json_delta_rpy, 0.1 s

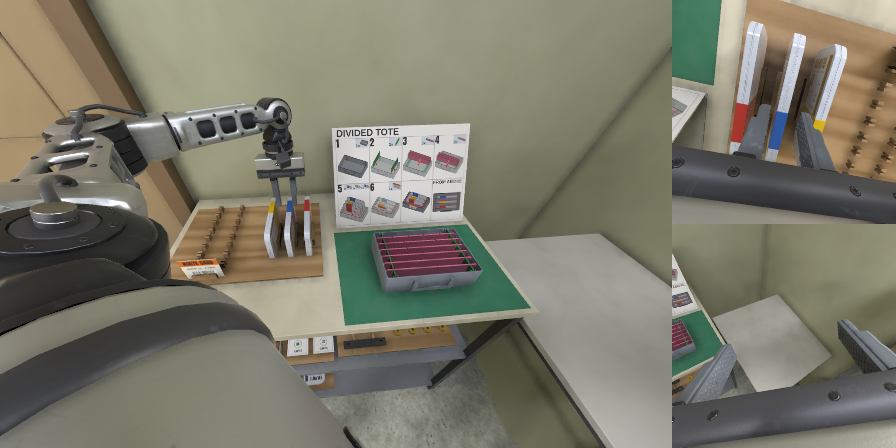R 377 -330 559, 87 4 -50, 27 -88 39, 110. L 370 470 142, -12 -13 -98, -74 68 0, 30. Base. Head 42 43. Camera 102 55 502, 55 49 -68, 67 -75 0

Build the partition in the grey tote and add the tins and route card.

{"left": {"position": {"x": 0.0, "y": -0.1, "z": -3.6}}}
